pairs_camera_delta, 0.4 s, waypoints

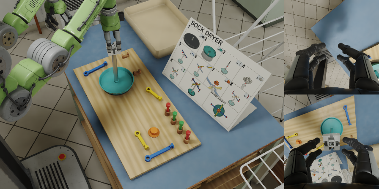R -118 -207 1196, 1 61 80, -22 -77 59, 58, tips 18 -37 146, 18 37 147, -18 37 146, -18 -37 146. L -391 -330 1447, 0 61 80, 99 10 -7, 31, tips 19 24 147, 18 -24 147, -18 -24 147, -18 24 147. Base. Camera 1108, 0 -60 -80

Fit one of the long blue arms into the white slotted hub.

R: position x=+0 y=-3 z=-3 rotation rx=-0.1 ry=+0.0 rz=+0.0 grip=+2 thumb thumb_x=+0 thumb_y=-1 thumb_z=+0 index index_x=+0 index_y=+2 index_z=+0 middle middle_x=+0 middle_y=+2 middle_z=+0 ring ring_x=+0 ring_y=-2 ring_z=+0 | L: position x=+0 y=+0 z=+0 grip=-1 thumb thumb_x=+0 thumb_y=-1 thumb_z=+0 index index_x=+0 index_y=+0 index_z=+0 middle middle_x=+0 middle_y=+0 middle_z=+1 ring ring_x=+0 ring_y=+0 ring_z=+1 | base forward=+0 left=+0 turn_left=+0.0
